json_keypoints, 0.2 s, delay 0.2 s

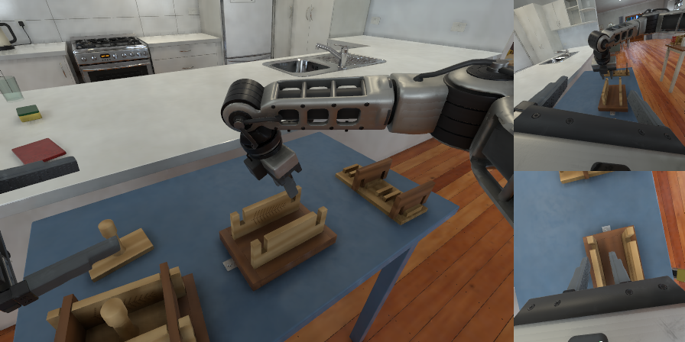R 492 -212 125, 10 -42 -90, -97 -23 0, 36. L 381 90 255, 42 -90 -7, -85 -37 -38, 110. Base. Camera 124 -27 445, 78 -26 -57, -32 -95 0
{"right": {"points": [479.8, -161.2, 232.5, 519.2, -205.7, 124.6, 465.2, -218.4, 124.4]}, "left": {"points": [330.6, 198.3, 263.4, 326.2, 66.0, 230.3, 436.4, 113.8, 279.9]}, "base": [0.0, 0.0, 0.000]}

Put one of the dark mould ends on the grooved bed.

{"right": {"points": [461.3, -256.5, 240.3, 501.1, -305.3, 134.2, 444.9, -317.1, 134.0]}, "left": {"points": [330.6, 197.8, 263.5, 326.2, 65.5, 230.3, 436.5, 113.3, 280.0]}, "base": [0.1, 0.0, 0.000]}
